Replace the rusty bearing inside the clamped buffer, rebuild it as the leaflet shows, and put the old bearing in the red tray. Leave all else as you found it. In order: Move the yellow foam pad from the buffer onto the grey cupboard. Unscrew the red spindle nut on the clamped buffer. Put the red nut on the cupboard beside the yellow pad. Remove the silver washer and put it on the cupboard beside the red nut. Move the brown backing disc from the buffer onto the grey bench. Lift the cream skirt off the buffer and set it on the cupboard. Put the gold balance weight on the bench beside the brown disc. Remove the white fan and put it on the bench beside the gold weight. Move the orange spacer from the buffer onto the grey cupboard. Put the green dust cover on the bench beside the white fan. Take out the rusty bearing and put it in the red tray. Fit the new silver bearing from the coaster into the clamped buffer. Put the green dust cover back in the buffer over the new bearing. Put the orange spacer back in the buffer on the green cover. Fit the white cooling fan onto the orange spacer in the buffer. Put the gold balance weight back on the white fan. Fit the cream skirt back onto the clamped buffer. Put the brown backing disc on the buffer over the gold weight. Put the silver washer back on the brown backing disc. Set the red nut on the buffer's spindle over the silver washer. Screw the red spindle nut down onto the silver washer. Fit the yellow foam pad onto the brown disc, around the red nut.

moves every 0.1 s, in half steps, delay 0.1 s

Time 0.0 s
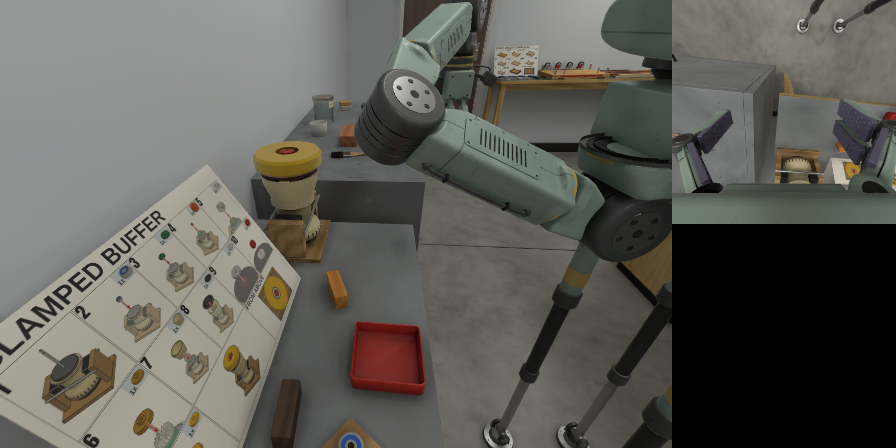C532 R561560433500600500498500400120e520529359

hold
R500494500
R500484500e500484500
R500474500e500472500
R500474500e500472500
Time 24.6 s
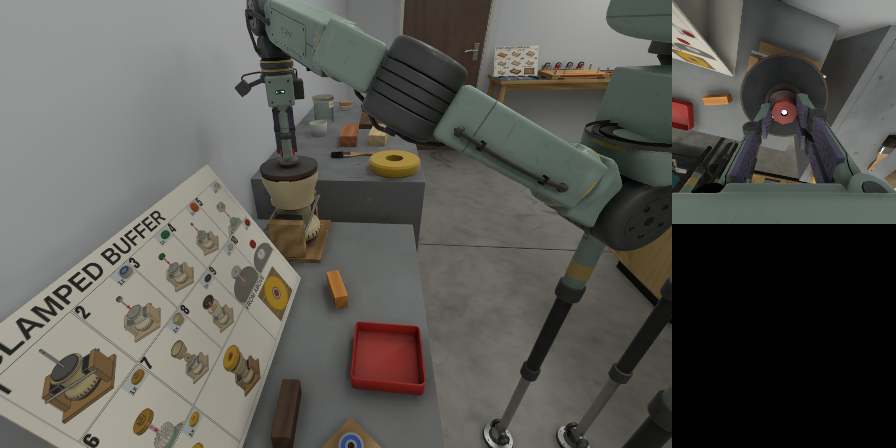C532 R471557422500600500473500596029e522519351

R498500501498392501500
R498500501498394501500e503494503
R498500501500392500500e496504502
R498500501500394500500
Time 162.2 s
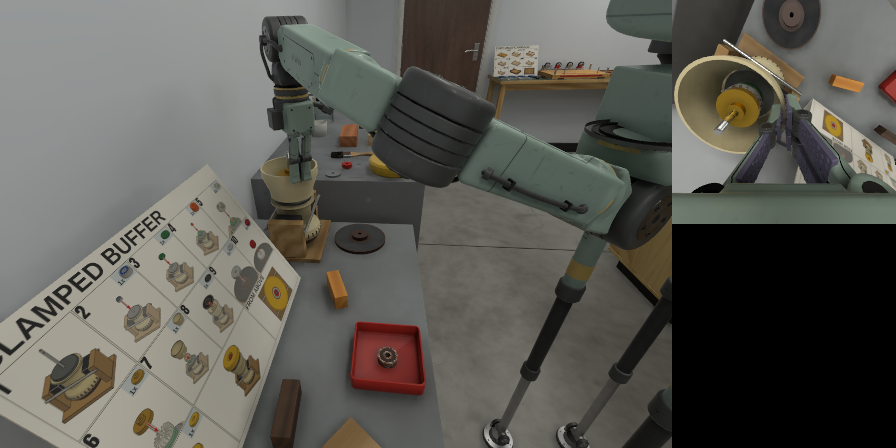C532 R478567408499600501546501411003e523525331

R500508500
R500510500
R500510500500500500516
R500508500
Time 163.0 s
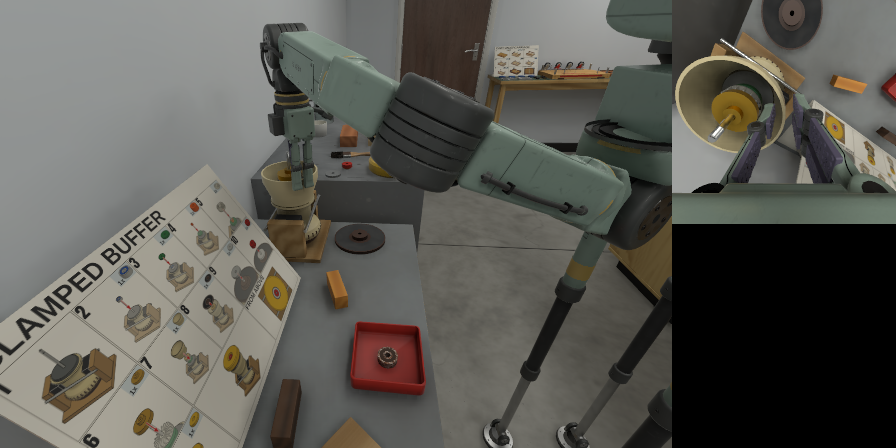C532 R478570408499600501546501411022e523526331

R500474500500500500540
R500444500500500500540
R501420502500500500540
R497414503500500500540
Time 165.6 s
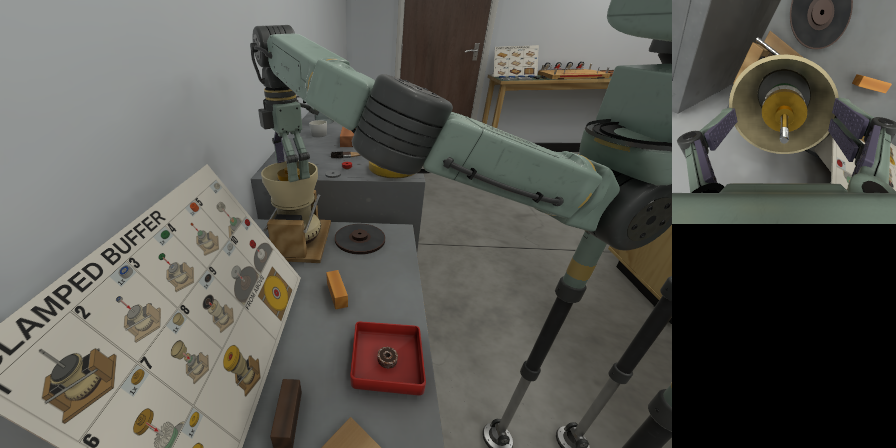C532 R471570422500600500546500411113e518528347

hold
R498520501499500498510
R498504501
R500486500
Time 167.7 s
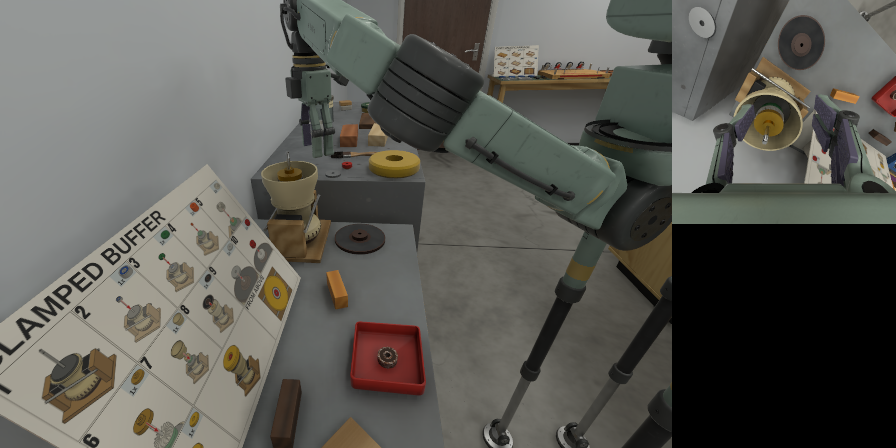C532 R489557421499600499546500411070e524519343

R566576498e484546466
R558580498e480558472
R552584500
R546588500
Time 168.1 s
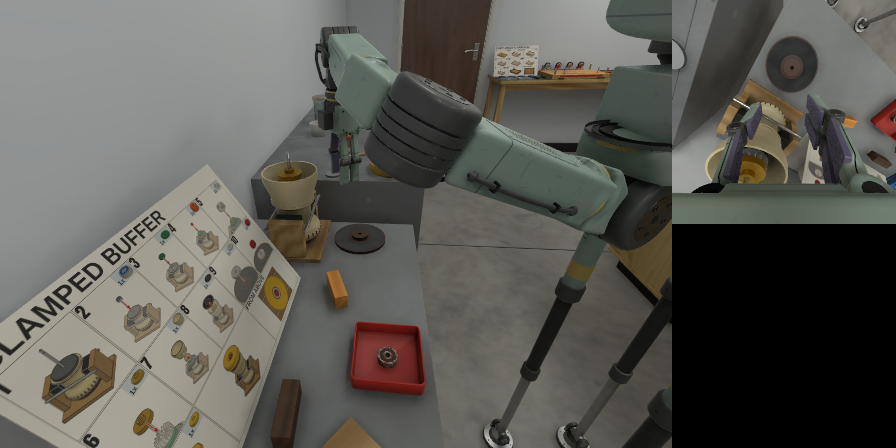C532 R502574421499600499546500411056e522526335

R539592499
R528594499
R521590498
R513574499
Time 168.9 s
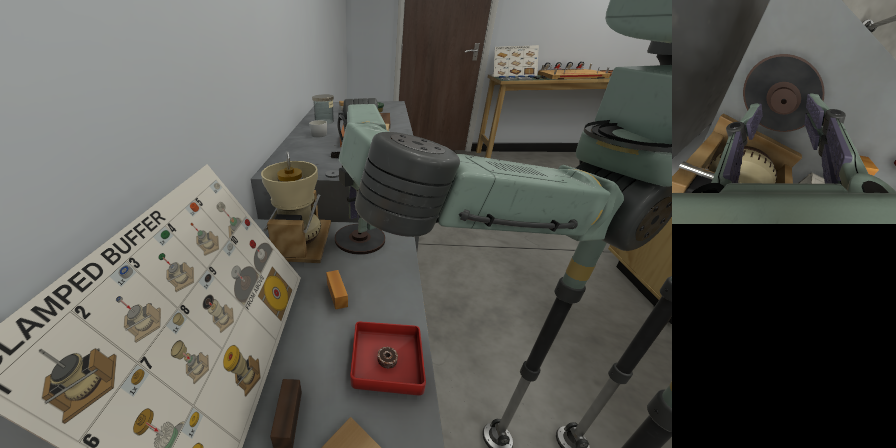C532 R511603421500600499546500411056e518539331

hold
R500514500
R500530500
R500534500
R500530500
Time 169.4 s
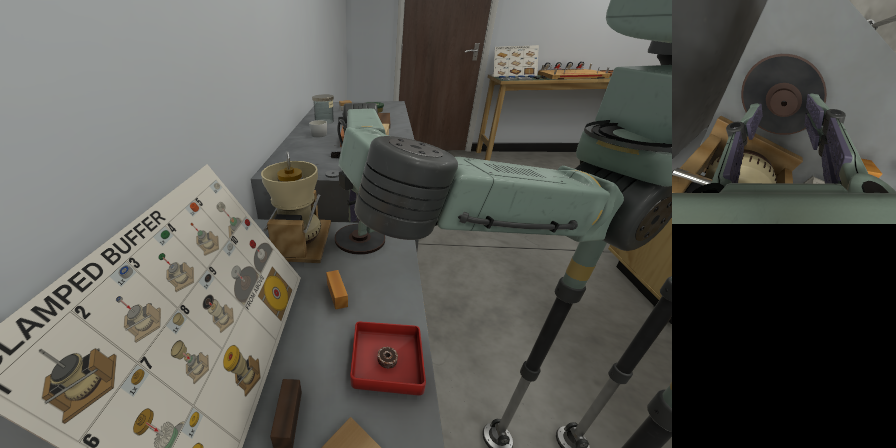C532 R511606421500600499546500411056e518541331

R500524500
R500518500
hold
hold
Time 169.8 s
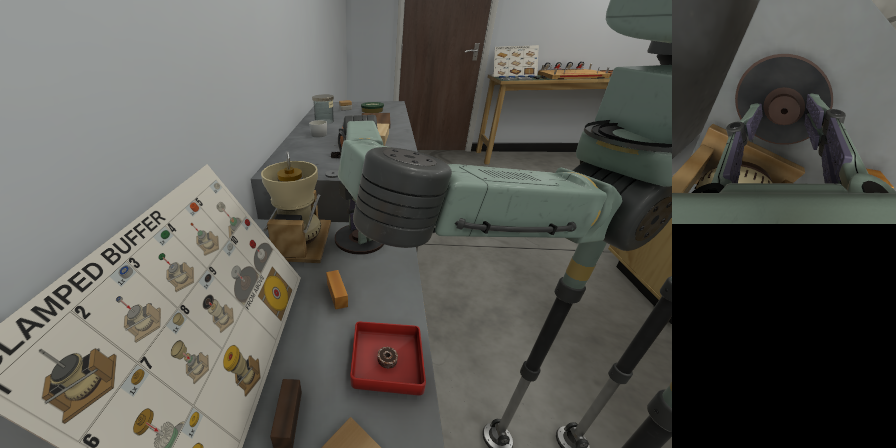C532 R511612421500600499546500411056e517543331

R499500498500500500460
R500500500500500500460
R500500500500500500460
R500500500500500500460
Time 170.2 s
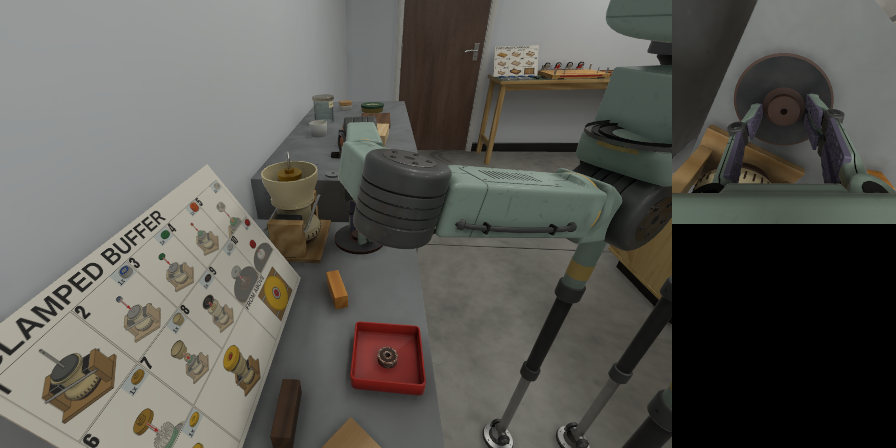C532 R511612421500600499546500411052e517544331

R500500500500500500460
R500500500500500500490
R500500500500500500490
R500500500500500500490
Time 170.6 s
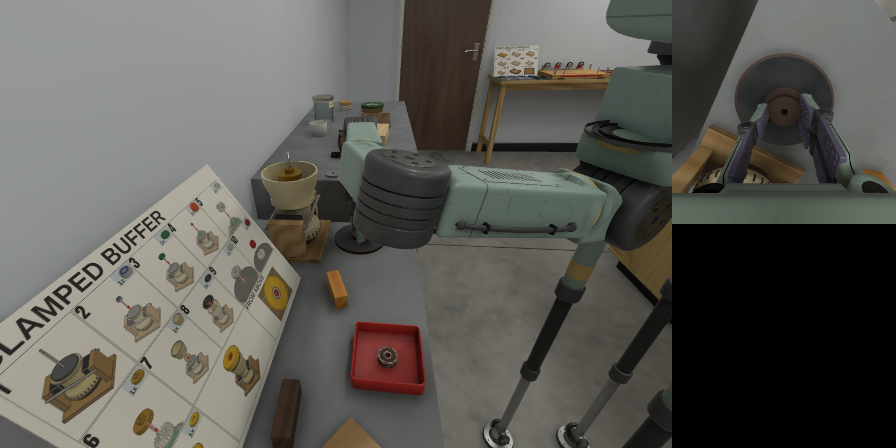C532 R511612421500600500546500411038e517544331

hold
hold
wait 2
R500490500
R500476500
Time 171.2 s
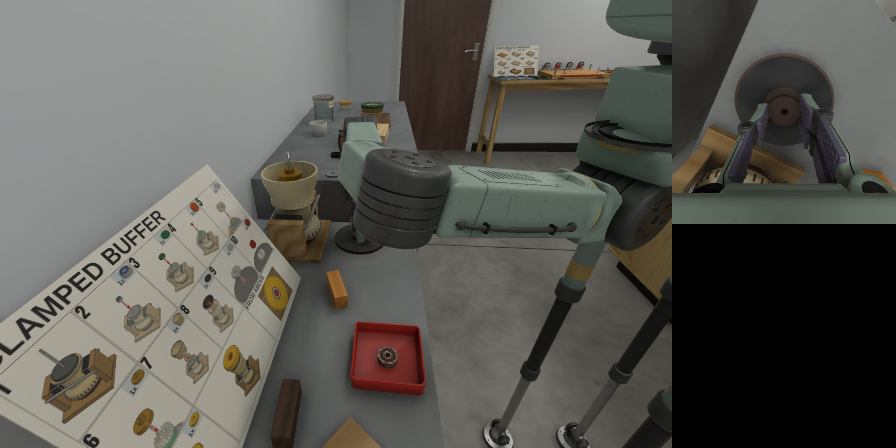C532 R511612421500600500546500411038e517544331

R498448501
R498420501
R498402501
R498402501
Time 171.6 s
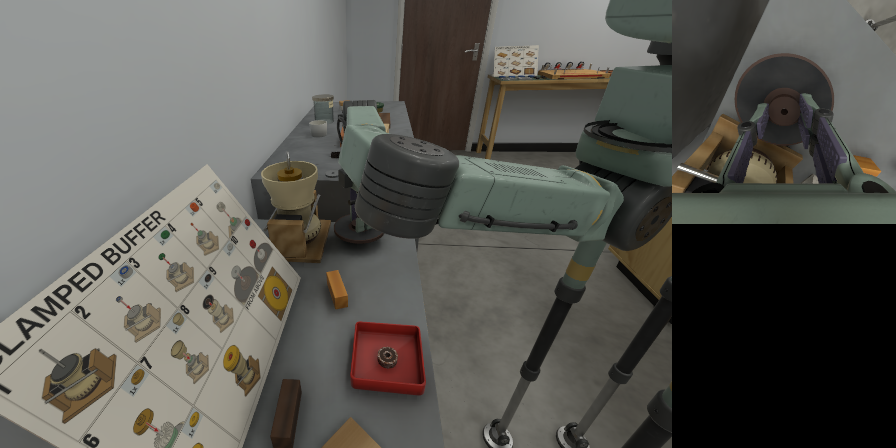C532 R511601421500600500546500411038e518538331

R496400500
R494400500
R490398502
R486398502
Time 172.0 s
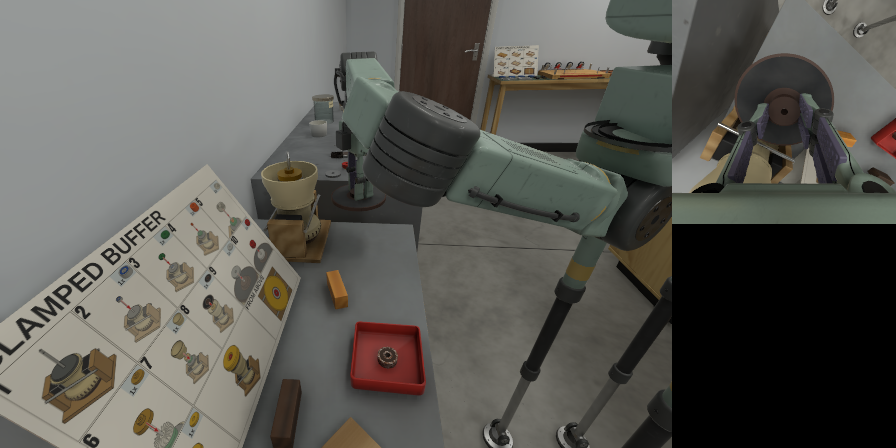C532 R510579421500600500546500411038e521529332

R478402500
R468408500
R449416502
R432432502
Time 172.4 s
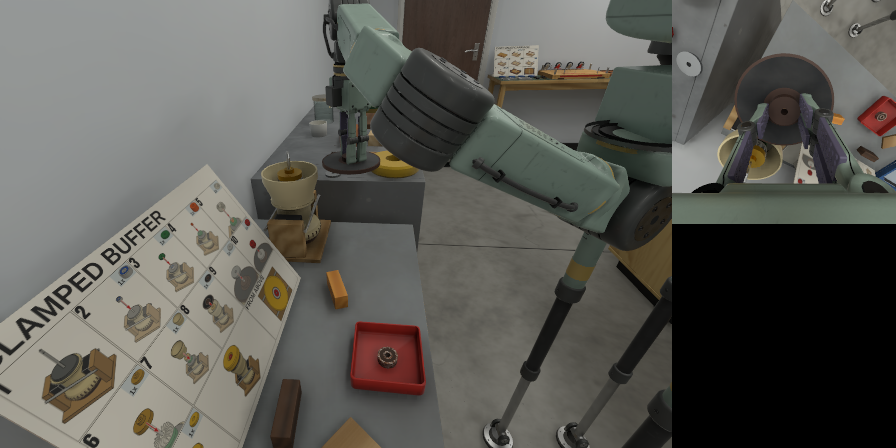C532 R505558421500600500546500411038e524521336

R416452502
R406472502
R401490502
R402506500
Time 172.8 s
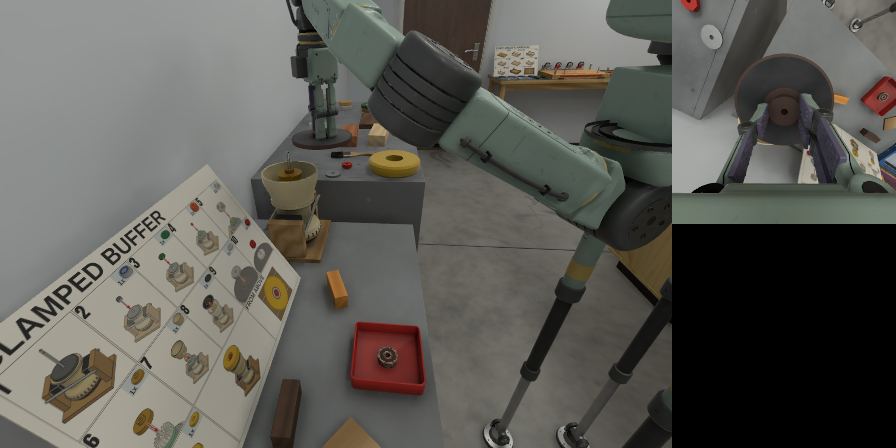C532 R488546422501600500546499411038e523518346

R425522501
R451530501
R477524501
R491514499
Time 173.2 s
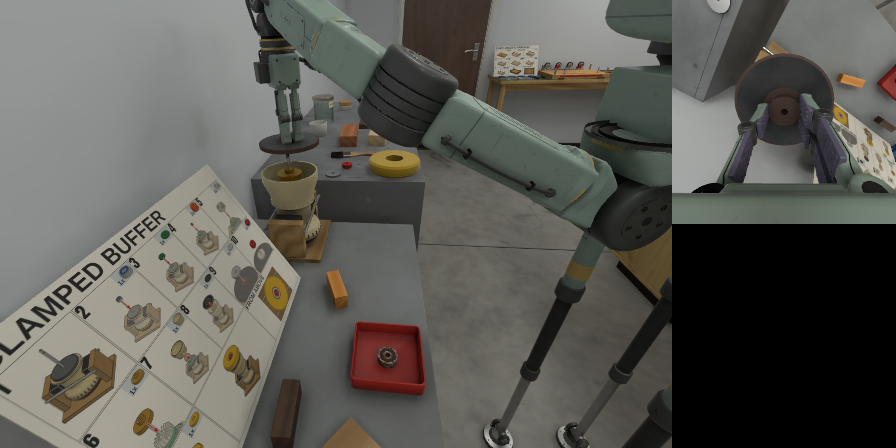C532 R472549422501600500546499411038e521522354

hold
hold
hold
R503502501
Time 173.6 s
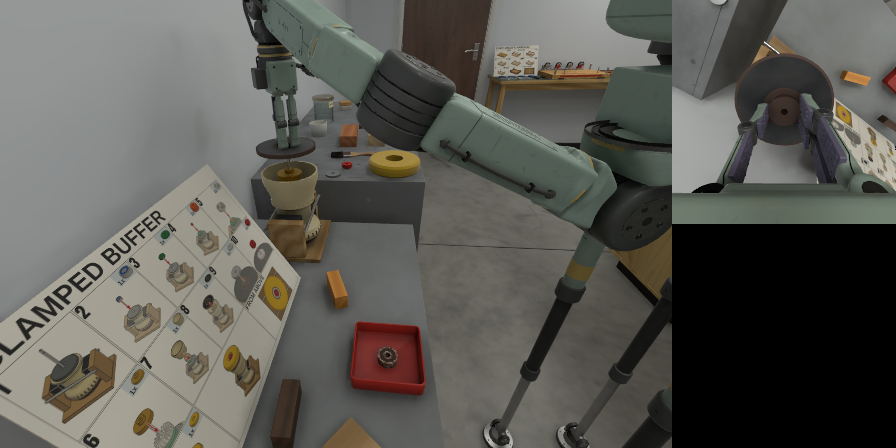C532 R470551422500600500546500411038e521522354

R503504501
R502508499
R500510500
R500510500
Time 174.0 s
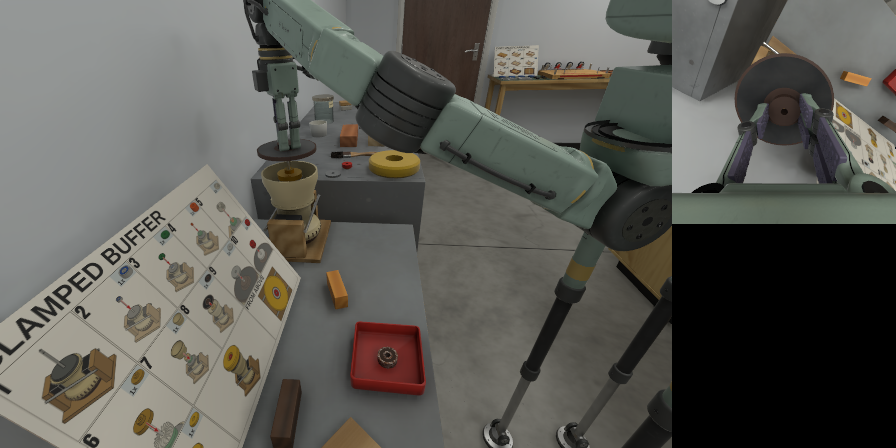C532 R471552422500600500546500411038e520523353

R500506500
hold
hold
R500516500
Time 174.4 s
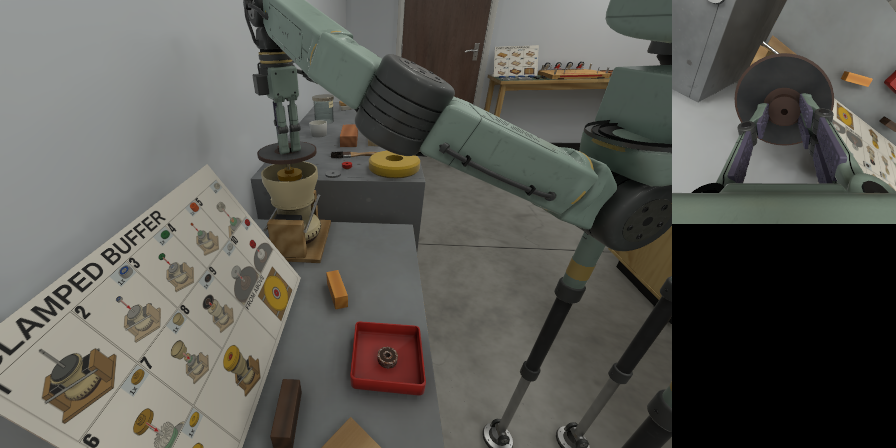C532 R471554422500600500546500411038e520523353

R500532500
R499534498
R499536498
R500532500
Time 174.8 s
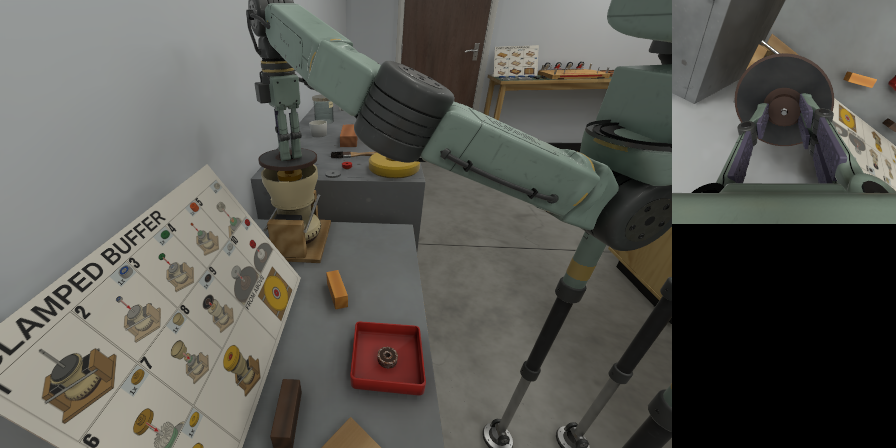C532 R471559422499600500546500411038e519525351

R502514499500500500515
R502504499500500500500
hold
hold
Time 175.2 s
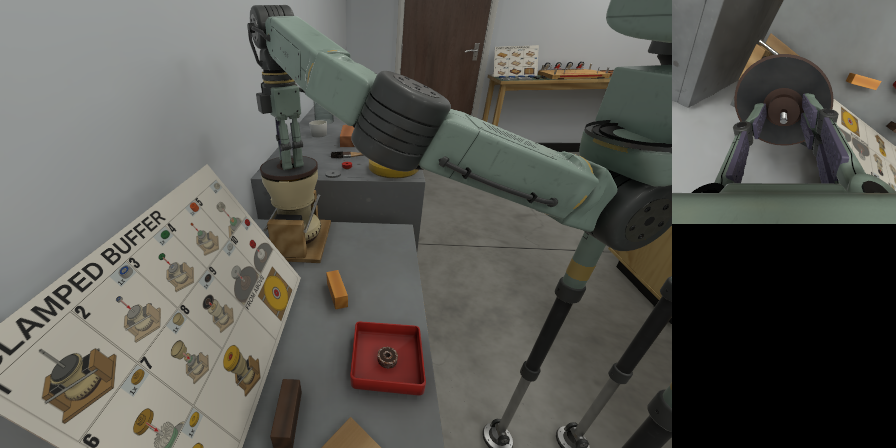C532 R471562422500600500546500411049e519527349

hold
hold
R500486500
R500470500
R501460502
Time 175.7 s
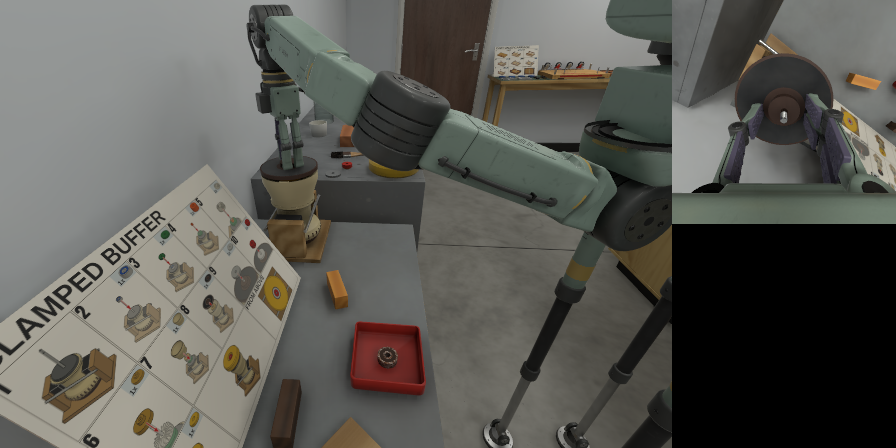C532 R471561422500600500546500411053e519527350

R502456504500500500509
R506458515
R515464531
R528480556
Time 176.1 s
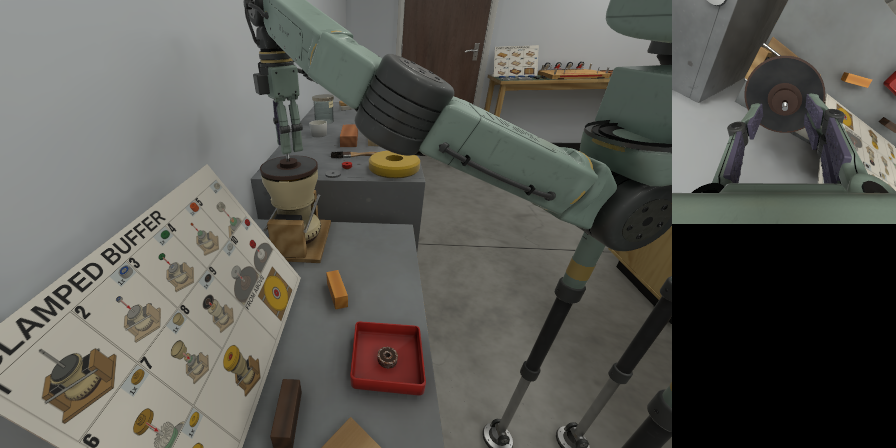C532 R471552423500600500546500411057e520523354

R538498575
R539520583
R539538583
R539552577
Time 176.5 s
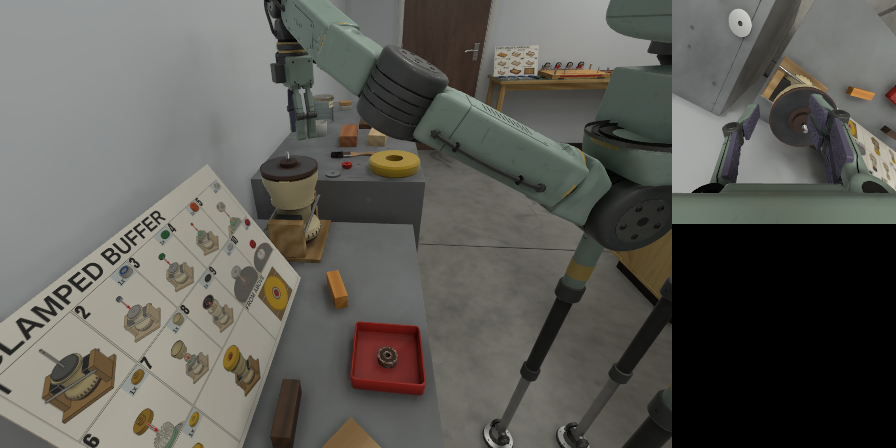C532 R479551438500600499546499411062e521522365

R536558572
R535564568
R533568569
R531568565
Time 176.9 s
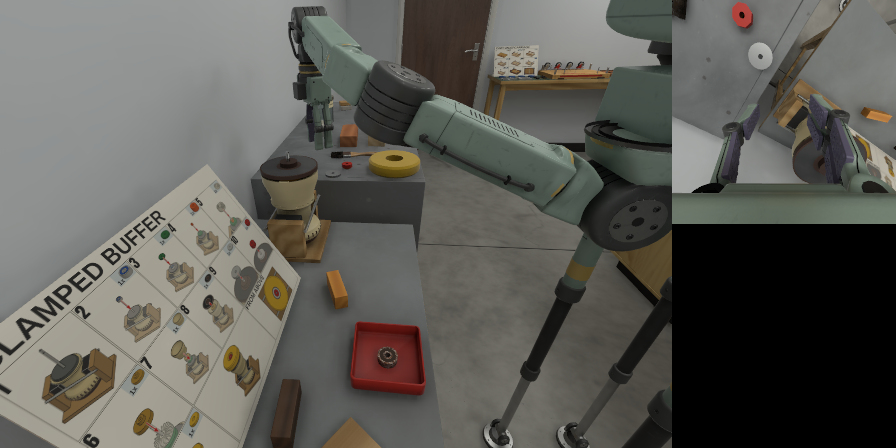C532 R488566456500600499546499411062e520529376

R530568561
R524554546
R516538534
R510520518
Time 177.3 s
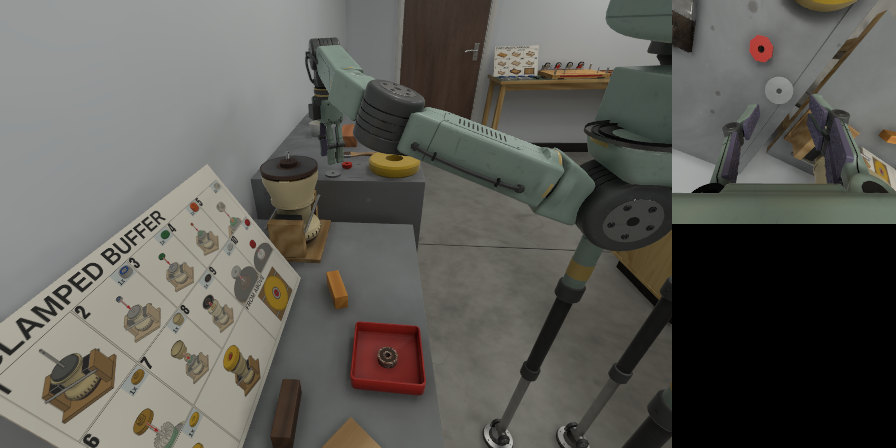C532 R493578467500600499546499411062e520534383

hold
hold
hold
R499516498
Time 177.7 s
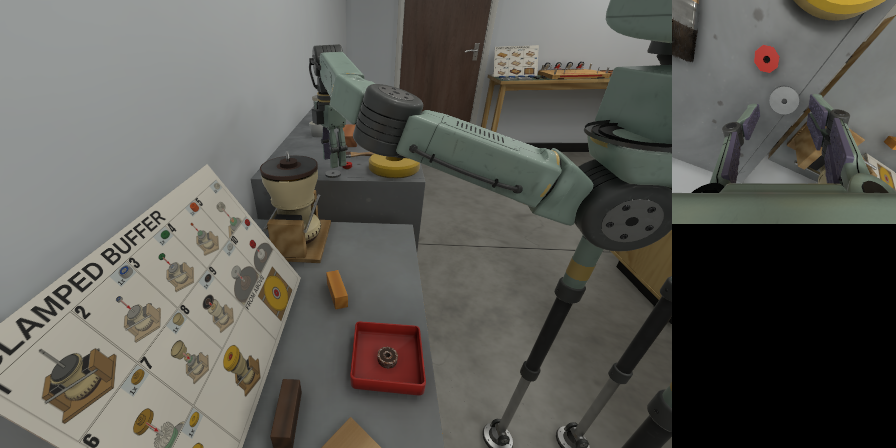C532 R494581469500600499546499411062e520535384

R499530498
R499534498
R500530500
R500524500
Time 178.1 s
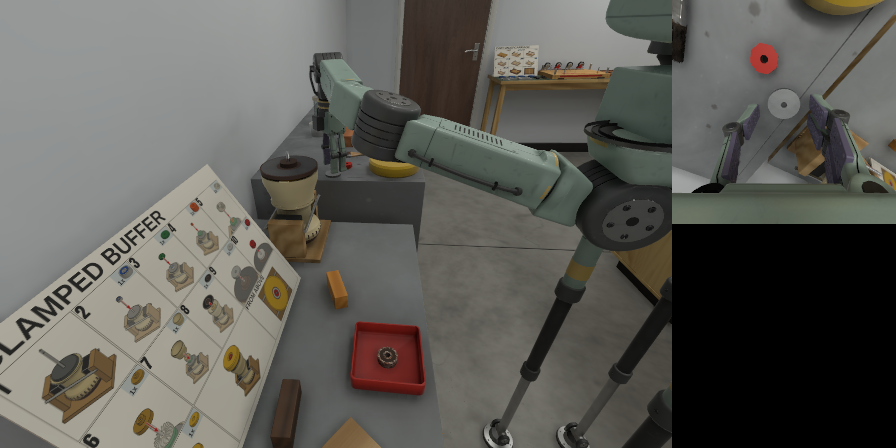C532 R494586469500600500546500411062e519538383

R500518500
R500510500
hold
hold
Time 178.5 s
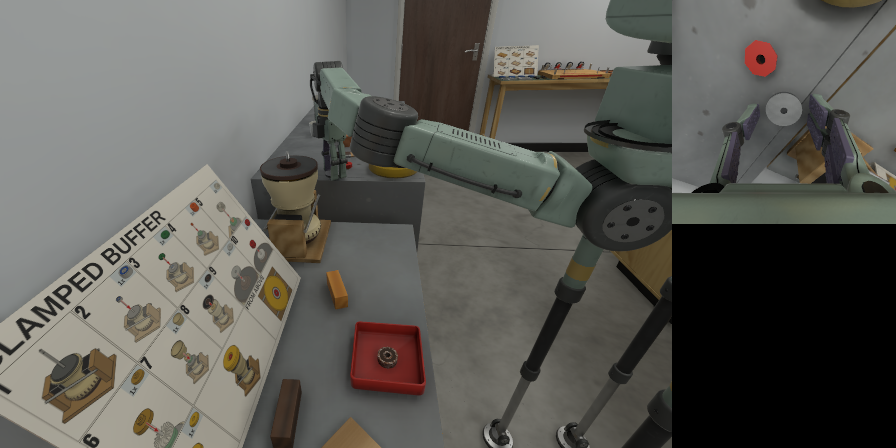C532 R494590469500600499546500411062e518539383

R500500500500500500460
R500500500500500500460
R500500500500500500460
R500500500500500500460
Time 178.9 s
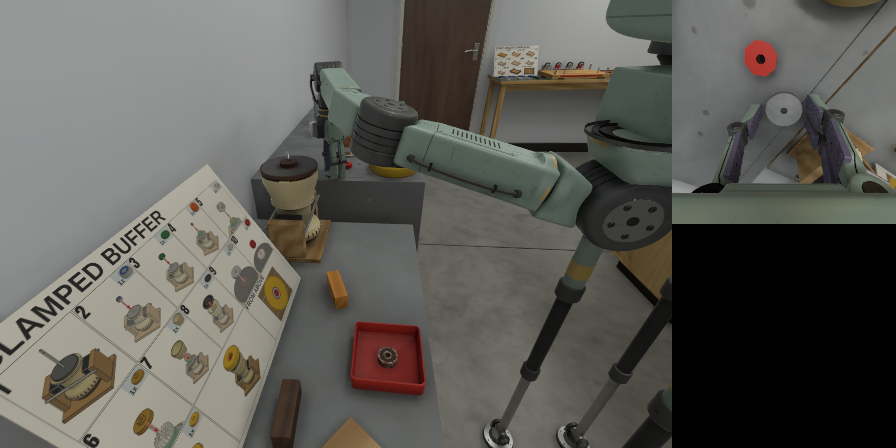C532 R494590469500600499546500411051e518540383

R500500500500500500460
R500500500500500500490
R500500500500500500490
R500500500500500500490
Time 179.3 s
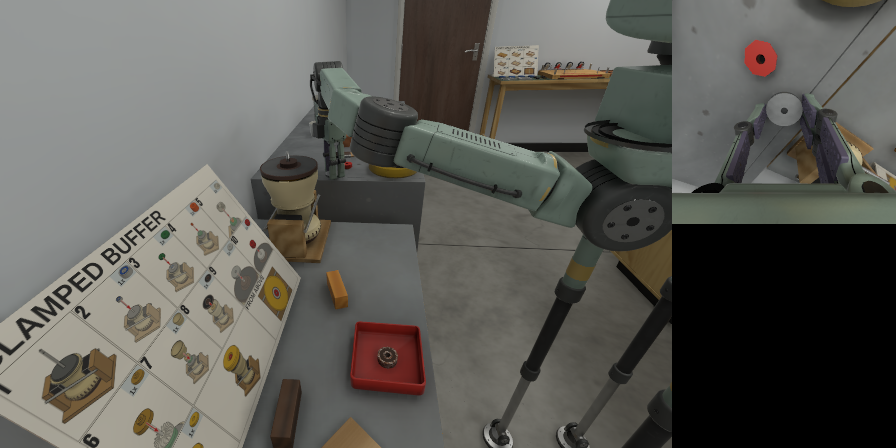C532 R494590469500600499546500411044e518539383

hold
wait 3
R500490500
R499476498
R495452487
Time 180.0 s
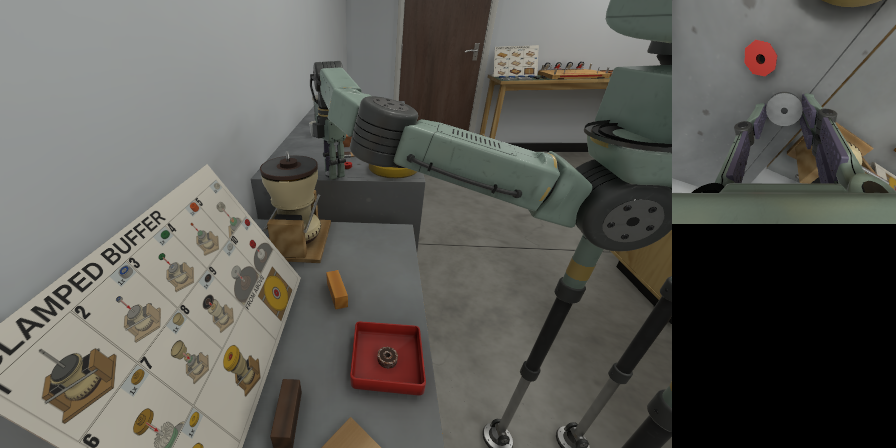C532 R494589469500600499546500411043e518539383

R487432473
R478420457
R472418444
R470422439
